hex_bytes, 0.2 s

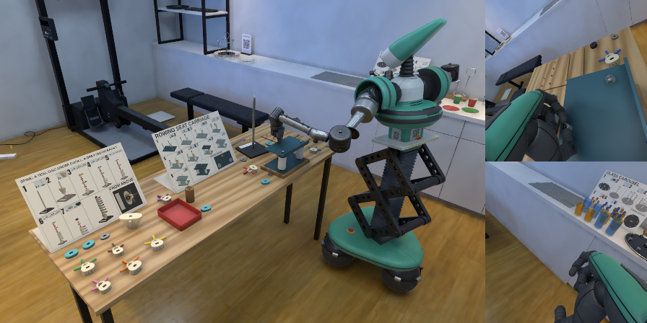R 883 771 2270, -32 94 13, 36 -1 93, 34, tips 16 13 110, 15 80 110, 6 44 74, -10 40 66, -21 39 60. L 205 817 1650, 0 100 -1, -23 -1 -97, 2, tips 19 -35 105, 19 -60 107, 6 -43 71, -10 -40 64, -21 -39 57. Base. Camera 940, 0 49 87, 100 -1 0

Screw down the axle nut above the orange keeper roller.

800800800800800800A548008008008008008008008008008008008008008008007FB80980E7F380A3F5EFB7FF8127F27F77F07FD800800800800800800800800800800800800
